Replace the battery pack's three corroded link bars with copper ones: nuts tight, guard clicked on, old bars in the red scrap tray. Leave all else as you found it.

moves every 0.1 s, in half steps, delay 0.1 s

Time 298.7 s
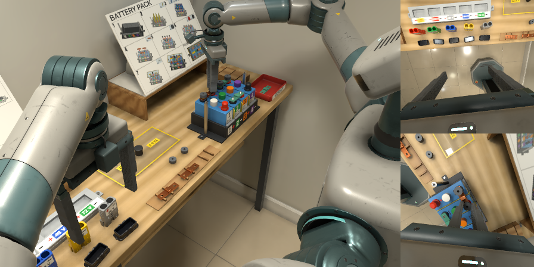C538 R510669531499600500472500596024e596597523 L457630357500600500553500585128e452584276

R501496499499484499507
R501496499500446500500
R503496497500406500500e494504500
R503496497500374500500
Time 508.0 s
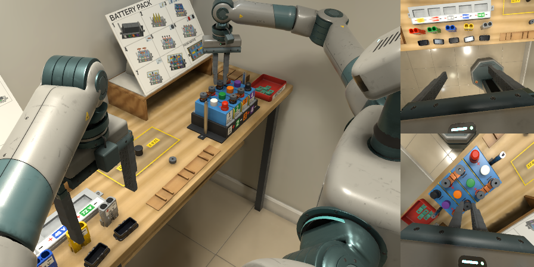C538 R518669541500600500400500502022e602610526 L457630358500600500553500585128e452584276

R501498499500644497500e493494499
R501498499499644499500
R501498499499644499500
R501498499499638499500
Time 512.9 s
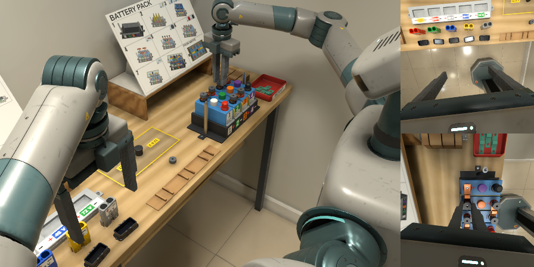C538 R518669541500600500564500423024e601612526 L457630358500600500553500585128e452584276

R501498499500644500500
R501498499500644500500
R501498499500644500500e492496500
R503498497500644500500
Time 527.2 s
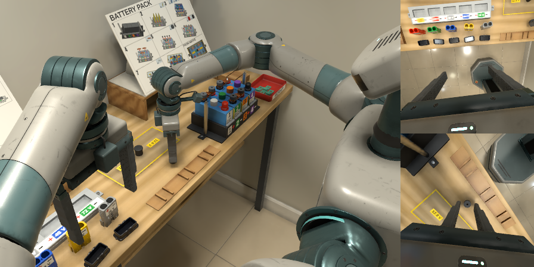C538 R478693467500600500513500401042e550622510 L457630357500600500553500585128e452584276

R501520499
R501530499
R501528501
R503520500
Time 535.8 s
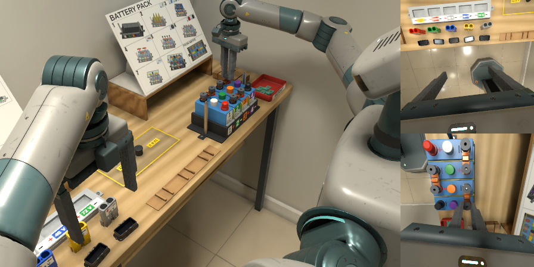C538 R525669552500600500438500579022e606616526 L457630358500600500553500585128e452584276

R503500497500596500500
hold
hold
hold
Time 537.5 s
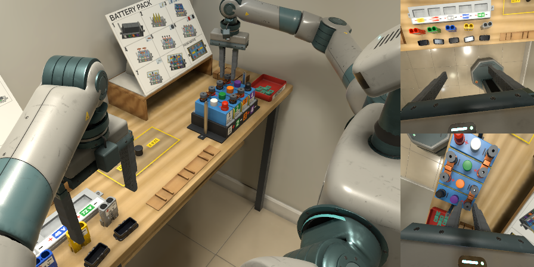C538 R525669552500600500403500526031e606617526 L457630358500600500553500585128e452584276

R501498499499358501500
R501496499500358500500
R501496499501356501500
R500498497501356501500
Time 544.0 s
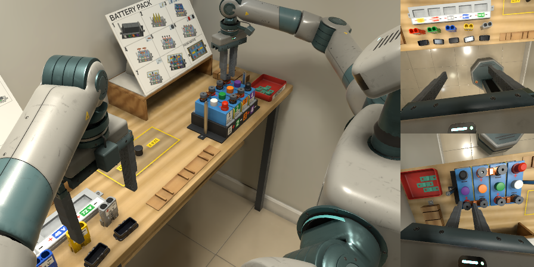C538 R525669552500600500429500430031e606617526 L457630358500600500553500585128e452584276

R501498499499358501500
R501498499499358501500
R501496499499356501500
R503498497500356500500e494496500
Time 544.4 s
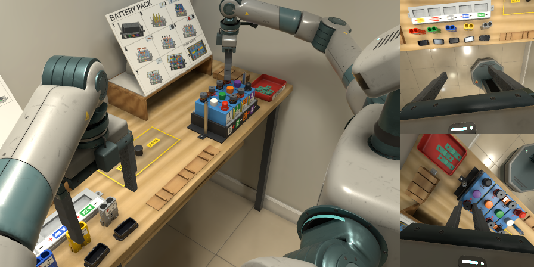C538 R525669552500600500503500400031e606617526 L457630358500600500553500585128e452584276

R500498497500356500500
R500498497500358500500
R500496497499358501500
R501496499499358501500
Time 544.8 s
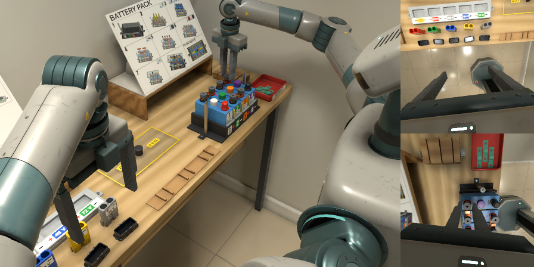C538 R525669552500600500576500435031e606617526 L457630358500600500553500585128e452584276

R501498499499358501500
R501498499500364500500
R503498497500398500500
R500498497500440500469
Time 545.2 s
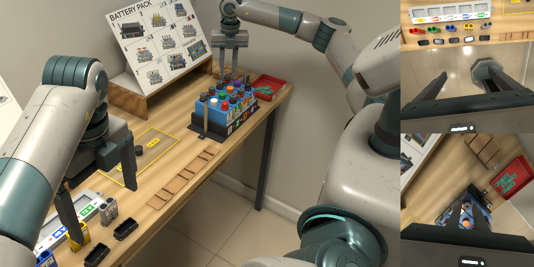C538 R525669552500600500599500511031e606617527 L457630358500600500553500585128e452584276

R501498499500478500500
R501498499501506501500e497494500
R501498499501552501500e497492500
R501498499500596500500
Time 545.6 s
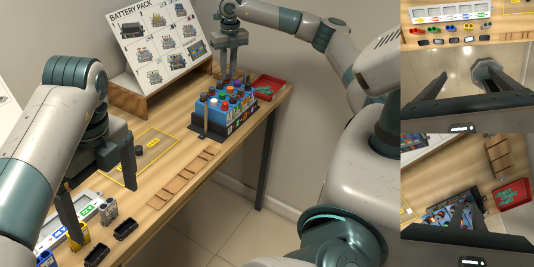C538 R525669552500600500594500535024e606617526 L457630358500600500553500585128e452584276

R501498499500628500500
R501498499501640499500
R501498499501642499500
R501498499501644499500
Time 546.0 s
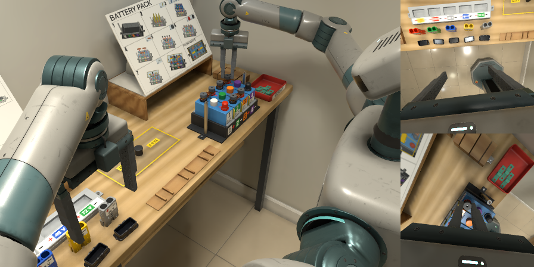C538 R525669552500600500596500473024e606617526 L457630358500600500553500585128e452584276

R501498499500644500500
R501498499500644500500e494494500
R501498499500644500500
R501498499501644499500
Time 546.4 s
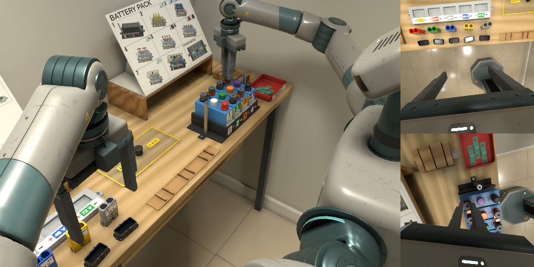C538 R525669552500600500545500411024e606617526 L457630358500600500553500585128e452584276

R503498497501644499500
R503498497501644499500
R503498497500644500500
R503498497500644500500
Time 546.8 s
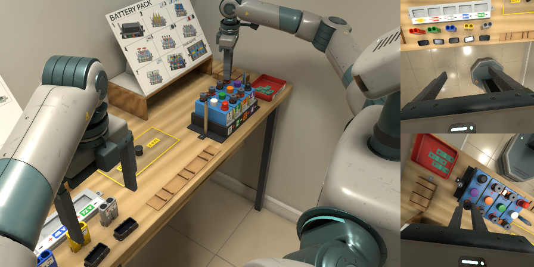C538 R525669552500600500464500407024e606617526 L457630358500600500553500585128e452584276

R503498497501644499500
R503498497501644499500
R503498497500644497500e489496500
R501498496500644497500
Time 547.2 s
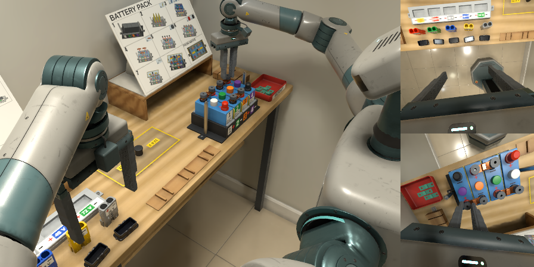C538 R525669552500600500407500464024e606617526 L457630358500600500553500585128e452584276

R501498496500644497500
R501498496500644497500
R501498496499644499500
R501498496499644499500
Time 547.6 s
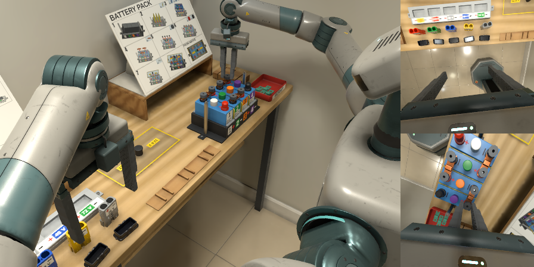C538 R525669552500600500411500545024e606617526 L457630358500600500553500585128e452584276

R501498496499644499500e492498500
R500498497499636499500
R500498497499598499500
R500498497499554499500
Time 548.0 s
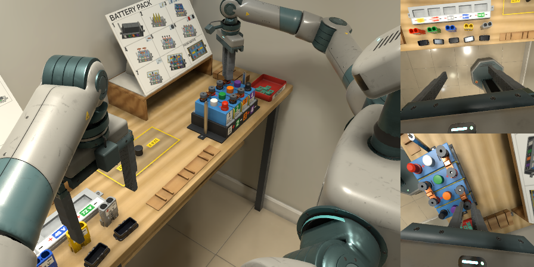C538 R525669552500600500472500596024e606617526 L457630358500600500553500585128e452584276

hold
hold
hold
hold
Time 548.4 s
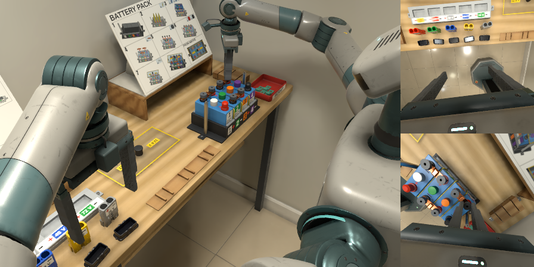C538 R525669552500600500495500600024e605617526 L457630358500600500553500585128e452584276

R500498497499496501510
R501496499499484501508
R501496499499446501500
R503496497500404500500
R503498497500374500500
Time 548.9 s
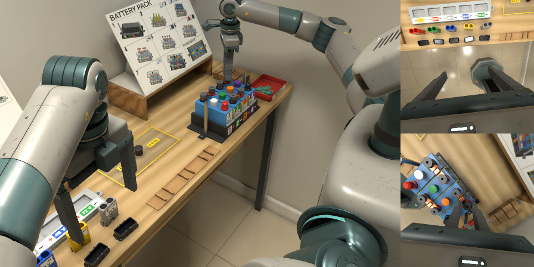C538 R525669552500600500486500599032e606617526 L457630358500600500553500585128e452584276

R503498497500362500500e499496499
R501498499499358501500
R501496499499358501500
R501498499500358500500
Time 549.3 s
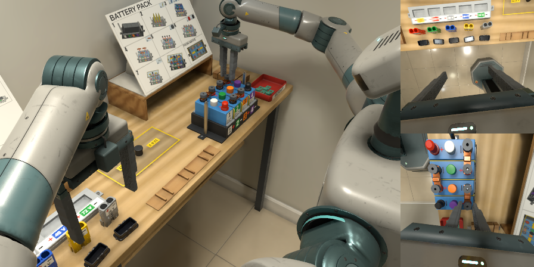C538 R525669552500600500422501562032e606617526 L457630358500600500553500585128e452584276

R501498499501358501500
R501498499501356501500
R501498499499356501500
R500498497499356501500e494496500
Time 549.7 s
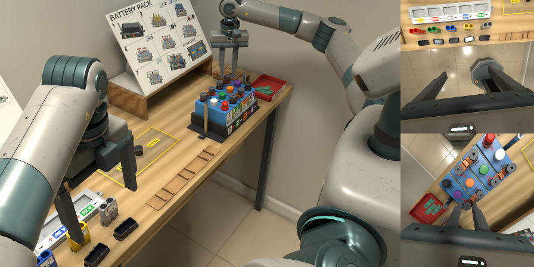C538 R525669552500600500401500485032e606617526 L457630358500600500553500585128e452584276

R500498497499358501500
R500496497500358500500
R501498499501358501500
R501498499500358500500
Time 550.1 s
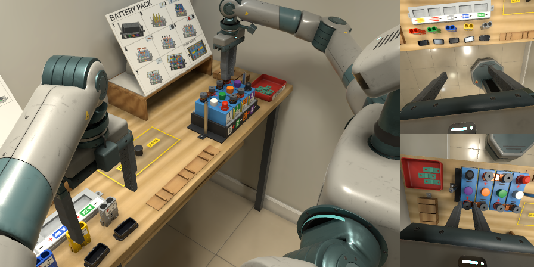C538 R525669552500600500445500417032e605617526 L457630358500600500553500585128e452584276

R501498499499358501500
R501496499499356501500
R501498499499356501500e494496500
R501498499500356500500
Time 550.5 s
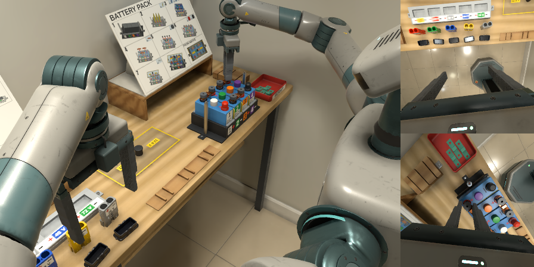C538 R525669552500600500524500403032e606617527 L457630358500600500553500585128e452584276

R501498499500358500500
R500496497500358500500
R501498496500358500500
R503498497499358501500
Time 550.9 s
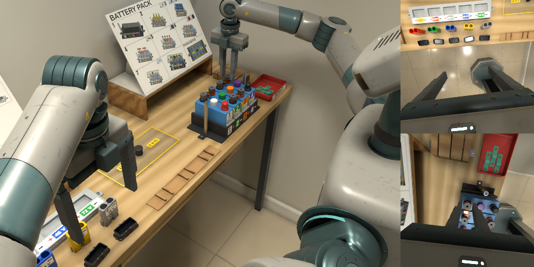C538 R525669552500600500588500452032e606617526 L457630358500600500553500585128e452584276

R501498499499364501500
R501496499500398500500
R501498499500440500469
R500498497500478500500
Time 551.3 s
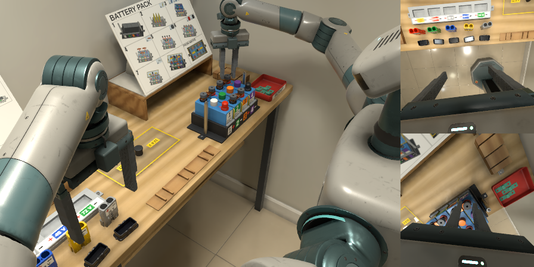C538 R525669552500600500597500526032e606617526 L457630358500600500553500585128e452584276

R501498499500506500500e499492499
R501498499500552500500
R501498499500596500500
R501498499500628500500
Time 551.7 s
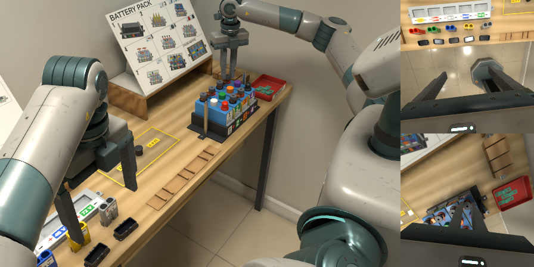C538 R525669552500600500596500528023e606616526 L457630358500600500553500585128e452584276

R501498499501640499500
R501498499501642499500
R501498499501644499500
R501498499501644499500
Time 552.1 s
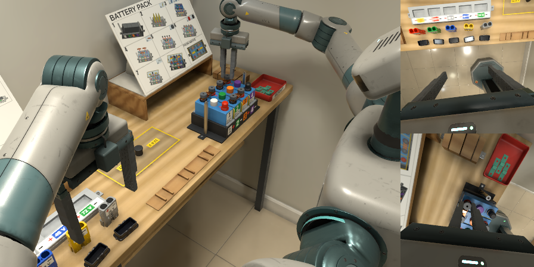C538 R525669552500600500589500454023e606617526 L457630358500600500553500585128e452584276

R501498499501644499500e492496500
R501498499501644499500
R501498499500644500500
R501498499500644500500
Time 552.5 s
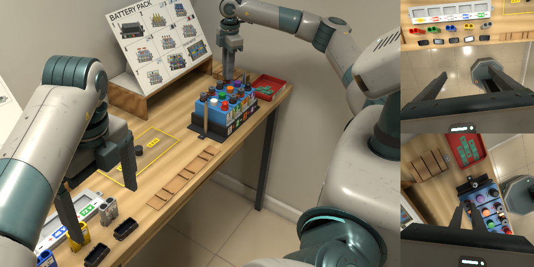C538 R525669552500600500526500403023e606617526 L457630358500600500553500585128e452584276

R503498497500644500500
R503498497501644499500
R503498497501644499500e494496500
R503498497501644499500
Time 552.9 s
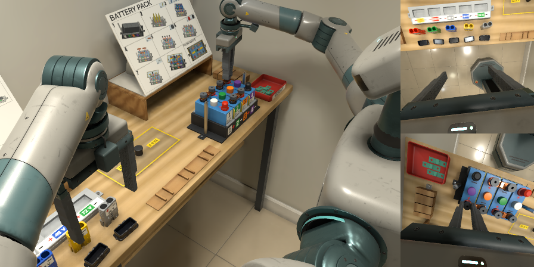C538 R525669552500600500446500416022e606617526 L457630358500600500553500585128e452584276

R501498499500644500500
R501498499500644500500
R501498499501644499500
R501498499501644499500
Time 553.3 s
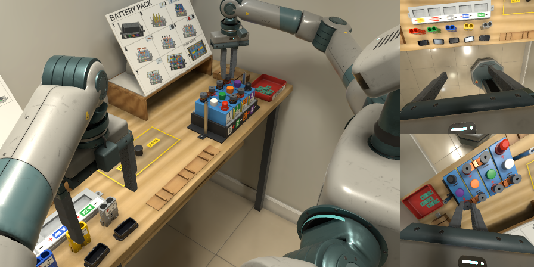C538 R525669552500600500401500484022e606617526 L457630358500600500553500585128e452584276

R501498499500644497500e493496499
R501498499499644499500
R501498499500644497500
R501498499501644499500
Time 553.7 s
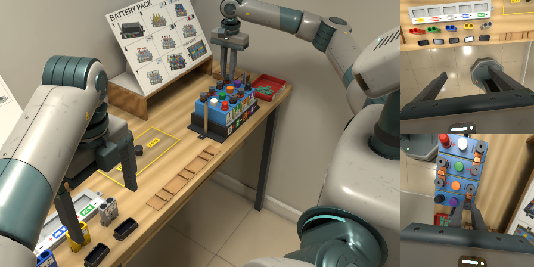C538 R525669552500600500422500562022e606617526 L457630358500600500553500585128e452584276

R501498499501638499500
R501498499500598500500
R501498499500554500500
hold
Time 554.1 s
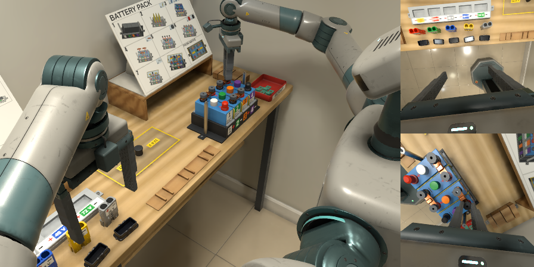C538 R525669552500600500487500599022e606617526 L457630358500600500553500585128e452584276

hold
hold
hold
R501496499500496500510
R501496499500484500509
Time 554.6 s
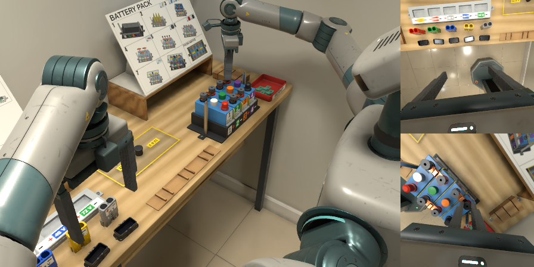C538 R525669552500600500495500600022e606617526 L457630358500600500553500585128e452584276

R501496499500448500500
R501496499500410500500
R501496499500382500500e492494500
R501496499500370500500
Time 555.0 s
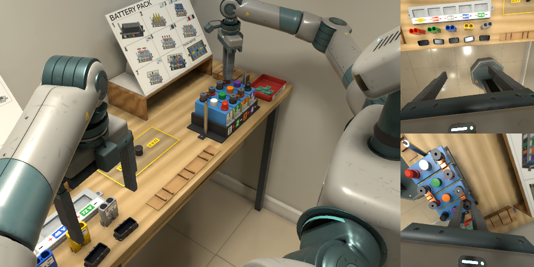C538 R525669552500600500464500593032e606617526 L457630358500600500553500585128e452584276

R501498496500366500500
R501498496500364500500
R500498497500364500500
R501498499500364500500
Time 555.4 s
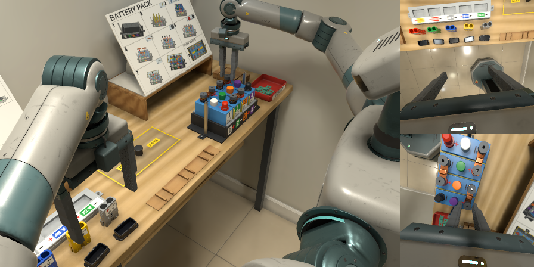C538 R525669552500600500409500541031e606617526 L457630358500600500553500585128e452584276

R501498499500366500500
R501498499500366500500e494494500
R500498497499366501500
R500496497499364501500
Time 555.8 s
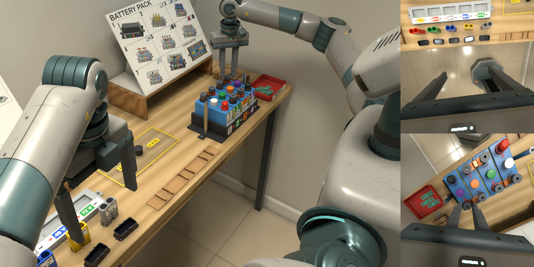C538 R525669552500600500406500465031e606617526 L457630358500600500553500585128e452584276

R503498497499364501500
R501498499500366500500
R501498499500366500500
R501498499500366500500
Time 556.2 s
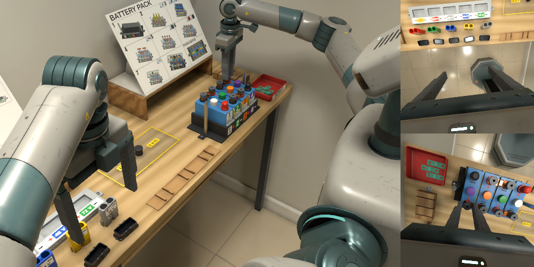C538 R526669552500600500458500409031e606617526 L457630358500600500553500585128e452584276

R501496499499366501500
R501498499499366501500
R501498499499364501500e494496500
R501498499501364501500
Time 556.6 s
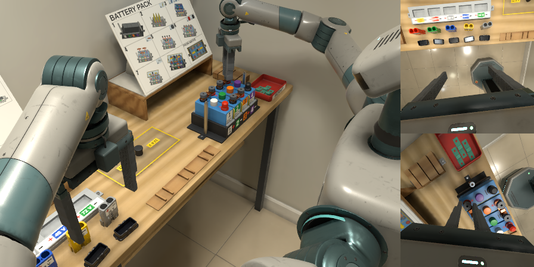C538 R525669552500600500534500406031e605617526 L457630358500600500553500585128e452584276

R500496497501364501500
R500496497500366500500
R501498499500366500500
R501498499500366500500
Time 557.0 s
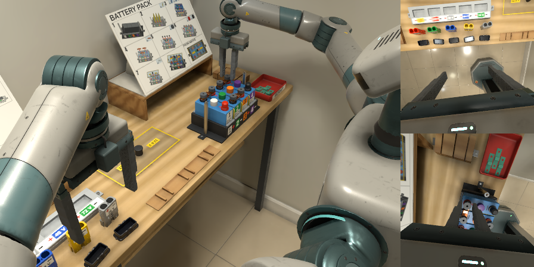C538 R525669552500600500591500458031e606617526 L457630358500600500553500585128e452584276

R501498499499366501500
R503498497500366500500e494496500
R503498497500366500500
R501498499500370500500
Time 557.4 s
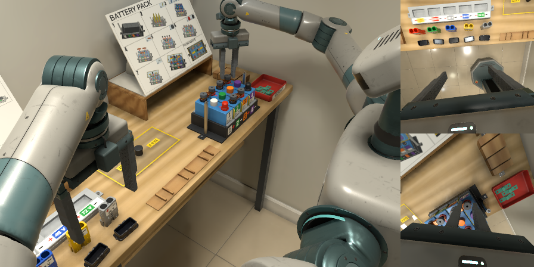C538 R525669552500600500594500533031e606617526 L457630358500600500553500585128e452584276

R500496497500404500500
R501498499500442500469
R500498497500480500500
R501498499500506500500
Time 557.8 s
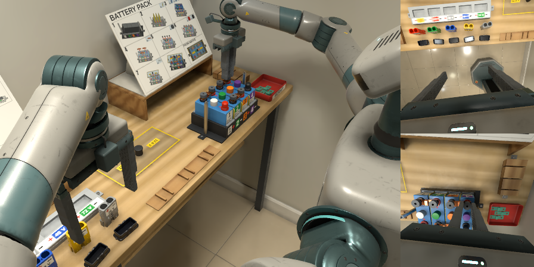C538 R525669552500600500565500576024e606617526 L457630358500600500553500585128e452584276

R501498499500550500500
R501498499500590500500
R501498499500622500500
R501498499501632499500e492496500
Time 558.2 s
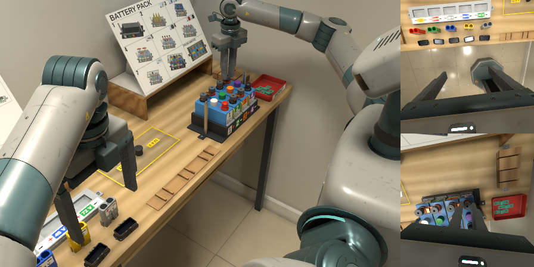C538 R525669552500600500585500553024e606617526 L457630358500600500553500585128e452584276

R501498499501636499500
R501498499501636499500
R501498499500638500500
R501498499500638500500
